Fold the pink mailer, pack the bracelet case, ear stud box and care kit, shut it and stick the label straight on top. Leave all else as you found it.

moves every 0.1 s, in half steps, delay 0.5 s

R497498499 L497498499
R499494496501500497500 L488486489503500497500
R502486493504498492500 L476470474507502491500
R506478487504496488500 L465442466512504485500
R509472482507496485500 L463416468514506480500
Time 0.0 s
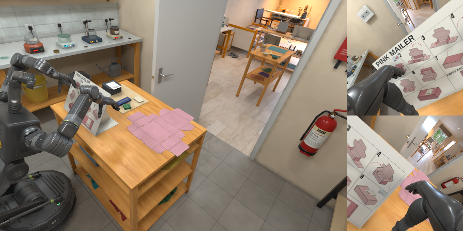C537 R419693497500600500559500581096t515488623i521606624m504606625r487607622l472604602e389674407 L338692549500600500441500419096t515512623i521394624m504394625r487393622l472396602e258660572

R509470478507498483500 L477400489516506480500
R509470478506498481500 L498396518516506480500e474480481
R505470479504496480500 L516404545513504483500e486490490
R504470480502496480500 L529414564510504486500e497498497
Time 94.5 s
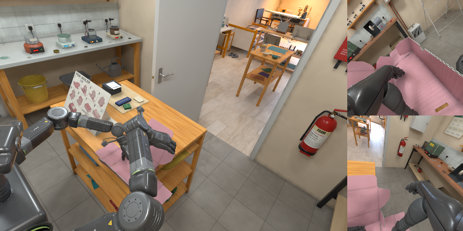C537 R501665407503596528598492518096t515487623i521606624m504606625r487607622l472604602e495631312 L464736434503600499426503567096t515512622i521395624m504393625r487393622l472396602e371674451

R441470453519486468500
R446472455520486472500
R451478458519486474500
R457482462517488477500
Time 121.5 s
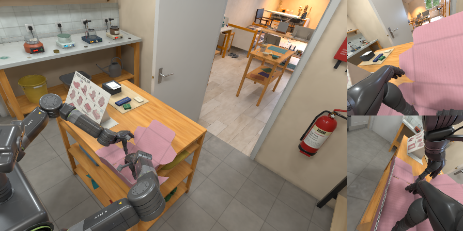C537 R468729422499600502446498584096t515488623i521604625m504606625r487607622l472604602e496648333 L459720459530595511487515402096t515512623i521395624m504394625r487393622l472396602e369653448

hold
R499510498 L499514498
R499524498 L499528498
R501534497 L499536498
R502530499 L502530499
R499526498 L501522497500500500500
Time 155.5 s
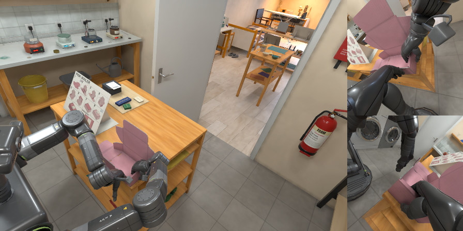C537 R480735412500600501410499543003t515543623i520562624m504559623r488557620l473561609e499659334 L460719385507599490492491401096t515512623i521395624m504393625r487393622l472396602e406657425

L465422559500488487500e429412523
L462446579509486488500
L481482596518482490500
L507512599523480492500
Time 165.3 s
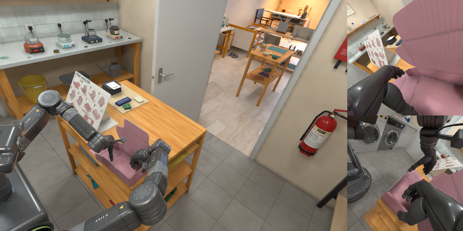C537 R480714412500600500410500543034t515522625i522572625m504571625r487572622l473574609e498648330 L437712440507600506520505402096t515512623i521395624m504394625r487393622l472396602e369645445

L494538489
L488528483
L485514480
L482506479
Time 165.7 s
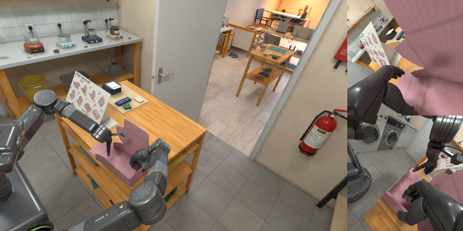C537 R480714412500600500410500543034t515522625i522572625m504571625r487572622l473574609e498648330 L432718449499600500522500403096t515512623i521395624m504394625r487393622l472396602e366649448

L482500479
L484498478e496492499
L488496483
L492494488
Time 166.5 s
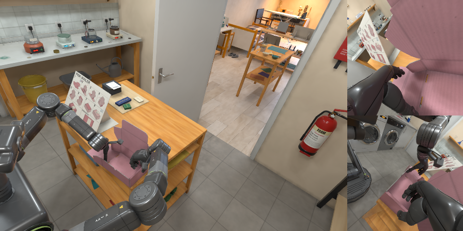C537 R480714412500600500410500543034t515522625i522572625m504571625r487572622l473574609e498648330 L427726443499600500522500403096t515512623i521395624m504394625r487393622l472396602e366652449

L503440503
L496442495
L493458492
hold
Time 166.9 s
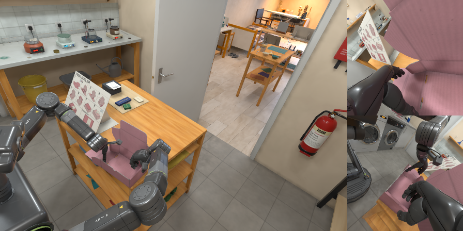C537 R480714412500600500410500543034t515522625i522572625m504571625r487572622l473574609e498648330 L428725444499600500522500403096t515512623i521395624m504394625r487393622l472396602e366651448

hold
hold
hold
hold
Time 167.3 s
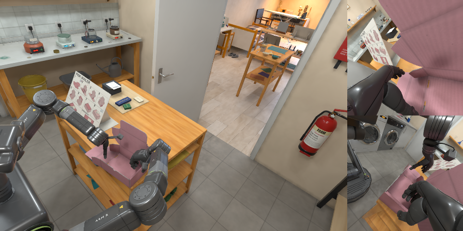C537 R480714412500600500410500543034t515522625i522572625m504571625r487572622l473574609e498648330 L428715444499600500523500403096t515512623i521395624m504394625r487393622l472396602e363647447

hold
hold
hold
hold
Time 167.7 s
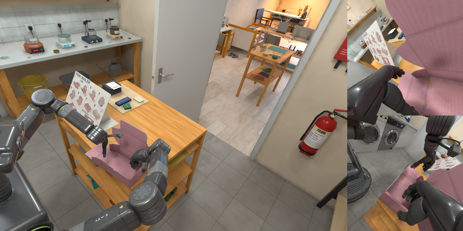C537 R480714412500600500410500543034t515522625i522572625m504571625r487572622l473574609e498648330 L428714444499600500523500403096t515512623i521395624m504394625r487393622l472396602e363647447

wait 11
R496472499501508502500t500499500m500502500r500501500l499501500 L495484491497500499500
R492446501503518501500t500493500i499506500m500507500r500507500l499507500 L492470482e490480495
R482420504503526501500t500488500i499512500m500512500r500512500l500509500 L486456471496500499500e488472491
R474410505503528501500t500484500i500516500m500516500r500514500l500515499 L482452462494500500500e488460485
R462404511503528503500r500511500 L479452452491500499500e485452480
R448410516502528506500 L478460448489500500500e487458481
R427434521503528508500 L475474441489500500500
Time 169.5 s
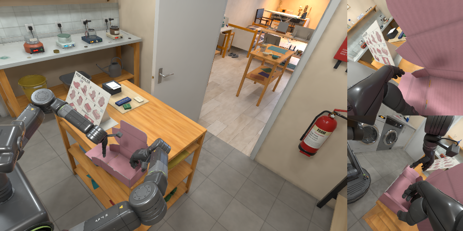C537 R480710413499600501412499548038t515521625i521573625m504573625r487574622l472576609e498645329 L427712443499600499523499403096t515512623i521395624m504394625r487393622l472396602e362645447

R416468527501528508500 L472488438487500500500
R430526524500528506500 L472510438489500500500
R453572518499530503500 L473526442489502500500
R482602510500532500500 L477542447490502501500
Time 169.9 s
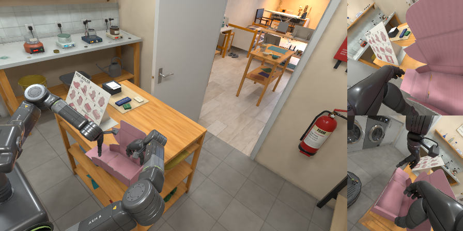C537 R471691415497600503424496565069t515505625i521589626m504589625r487589622l472591608e494634324 L423703433500600493522493403096t515512623i521395624m504394625r487393622l472396602e360637444

R501608504499532498500 L481548452490500501500
R515604499499532498500 L483552457492500501500
R520594497499530496500 L486550465494500500500
R521582495499528496500 L488546470496500499500
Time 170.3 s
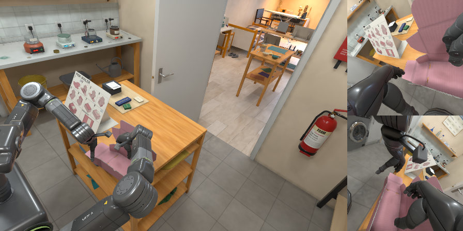C537 R459695419495600503436494577070t515505625i521589625m504589625r487589622l472591608e489629327 L419705422501599487522487403096t515512623i521395624m504394625r487393622l472396602e359636444

R521570495499524496500 L490542476496500499500e518516502
R521560495499520496500 L491536480
R520550497499518496500 L492530484497500499500
R512528498 L494518489
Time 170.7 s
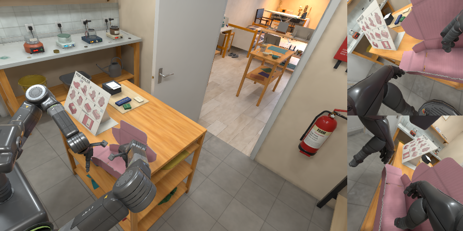C537 R461715420496600503454496589070t515505625i521589625m504589625r487589622l472591608e487630332 L416714414500598481522482404096t515512623i521395624m504394625r487393622l472396602e363640445

hold
hold
R497498497
hold
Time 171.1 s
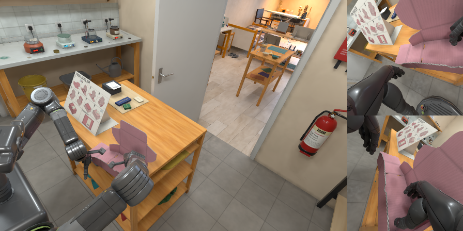C537 R466728420499600502467498594070t515505625i521589625m504589625r487589622l472591608e485631337 L414722410501598479522480405096t515512623i521395624m504394625r487393622l472396602e366643445

hold
L499498498
R502498499
hold
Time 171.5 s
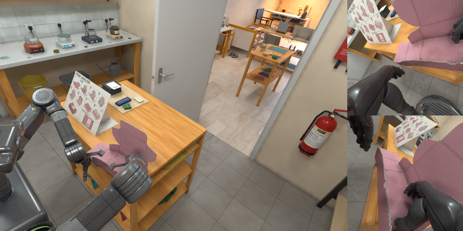C537 R466729420499600502469498595070t515505625i521589625m504589625r487589622l472591608e484631337 L414723409501598479522479405096t515512623i521395624m504394625r487393622l472396602e366644446

hold
hold
hold
hold
hold
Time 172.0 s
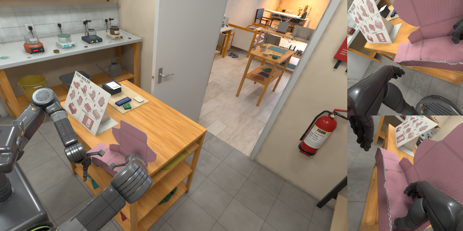C537 R466729420499600502469498595070t515505625i521589625m504589625r487589622l472591608e485632337 L414723409501598479522479405096t515512623i521395624m504394625r487393622l472396602e366644446

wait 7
R499512498 L503502509499500498500
R499528498 L505506520501498496500
R501536497 L505506526
R502532499 L503506522501500496500
R501526497 L506504517502500495500
R499522498 L508502516503500490500
L519500531503506484500
Rt500502500 L533500546503512478500
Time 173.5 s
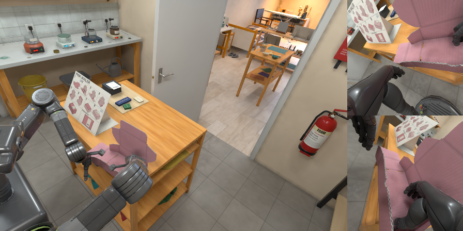C537 R466733420499600502469498595070t515505625i521589625m504589625r487589622l472591608e485634339 L414724412502598479522479405096t515512623i521395624m504394625r487393622l472396602e364645447

L544496548498522482500
Rt500503500 L551492537493532492500e473510507
L550490521488538502500i501499500e492502501
Rt500504500 L544490504488540508500i502498500
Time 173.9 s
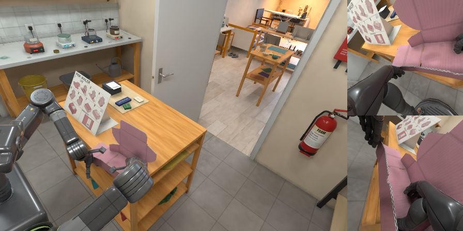C537 R467735420500600502469498595072t515503624i521589625m504589625r487589622l472591608e485636341 L416725416507598480521479404096t515512623i521395624m504394625r487393622l472396602e361647448

Rm499500500 L537490489489540512500i502499500
Rt500505501 L530492477492540513500
Rm499500501 L525496464496538514500
Rt500506501 L519498451500538513500
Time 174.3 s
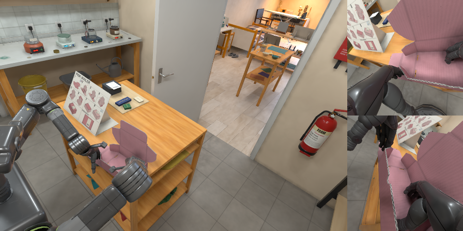C537 R467736420500600501469499595072t515502624i521589625m504589625r487589622l472591608e485636341 L424724424512596476503475403096t515512623i520396624m504394625r487393622l472396602e355649450

L509498452503536509500i501500500
L501498460503532508500
Rt500507501 L498498475502520506500
L504498492i500502500
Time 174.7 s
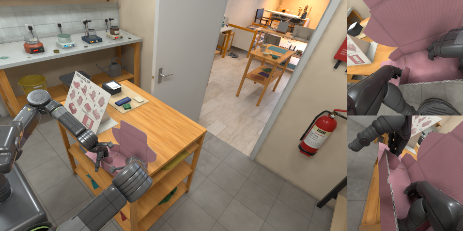C537 R467736420500600501469499595072t515502624i521589625m504589625r487589622l472591608e485636341 L430723422497595468480468407096t515512623i521394624m504394625r487393622l472396602e360649449

L525500512i500503500
Rt500507500 L548498528i500503501e523498492
Rt500504500 L549476530i500506502e516492492
Rt500506500i500497500m500498500 L534450520i499507503e507478489
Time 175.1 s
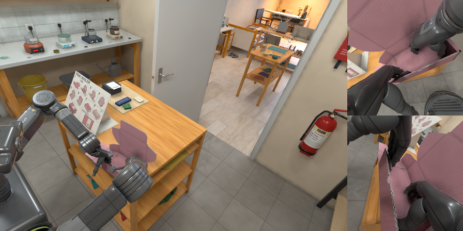C537 R467736420500600501469499595072t515503624i521589625m504590625r487589622l472591608e485636341 L431723413484595472462467413096t515512623i522393624m504394625r487393622l472396602e366648447

Rt500511500i500495500m500497500 L513434506i499500500
R500520494t500509500i500497500 L499436498i500495499
Rt500508500m500498500 L495456498i500495498
Rt500506501i500501500
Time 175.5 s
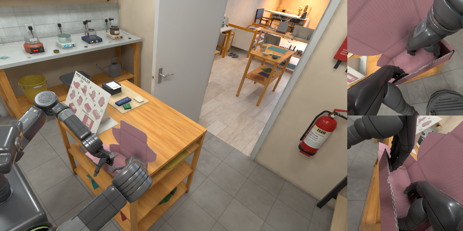C537 R467736420500600501469499595072t515503624i521589625m504590625r487589622l472591608e485636341 L436723416482594472461467414096t515512623i522396624m504394625r487393622l472396602e369648446

Rt500505501m500499500
Rt500504501i500502500
hold
Rt500503500
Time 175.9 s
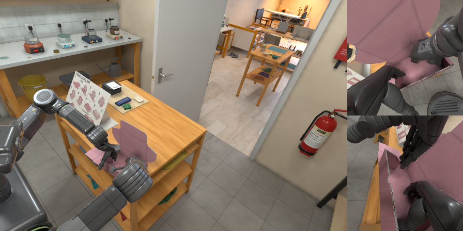C537 R467736420500600501469499595070t515503624i521586625m504590625r487589622l472591608e485636341 L439711417483594472461467414096t515512623i521399626m504394625r487393622l472396602e367643445

hold
L503500501
hold
hold
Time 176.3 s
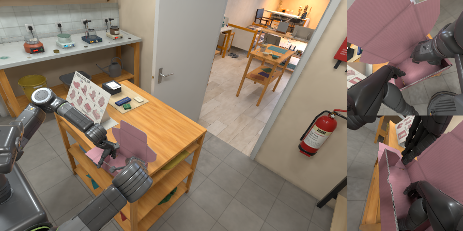C537 R467736420500600501469499595070t515503624i521586625m504589625r487589622l472591608e485635341 L438710418483594472461467414096t515512623i521399626m504394625r487393622l472396602e367643445

Rt500502501i500502500 L502500499
hold
hold
hold
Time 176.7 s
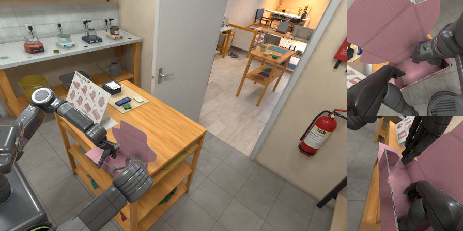C537 R467736420500600501469499595070t515503624i521587625m504589625r487589622l472591608e485636341 L439710418483594472461467414096t515512623i521399626m504394625r487393622l472396602e367643445

hold
hold
hold
hold
hold
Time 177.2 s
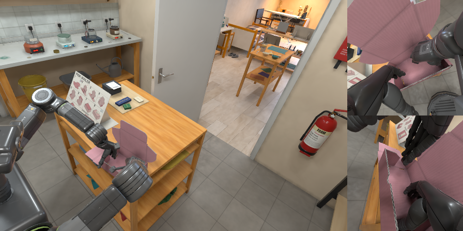C537 R467736420500600501469499595071t515502624i521588625m504589625r487589622l472591608e485635341 L439711418483594472461467414096t515512623i521399626m504394625r487393622l472396602e368643445

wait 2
L496498501499498498500
L480500515499492492500
L463500534497484484500
L446494553495478479500
L440488565492474477500e385520521
L439486579490470478500e380526514
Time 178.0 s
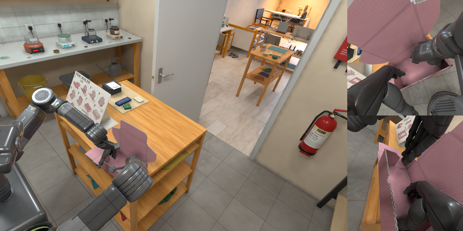C537 R467736420500600501469499595071t515503624i521588625m504589625r487589622l472591608e485635341 L439710418483594472461467414096t515512623i521399626m504394625r487393622l472396602e367643445

L445492591488468479500e384536509
L460510597487468481500e400540505
Rt500503500 L474532594488470483500
L489546582493474486500
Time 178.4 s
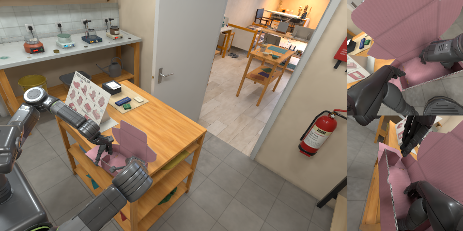C537 R467736420500600501469499595071t515502624i521588625m504589625r487589622l472591608e485635341 L430710426499595468469469410096t515512623i521399626m504394625r487393622l472396602e350646449

L499552564496480489500
L512548540497486492500
L521542518498490494500
L534528494
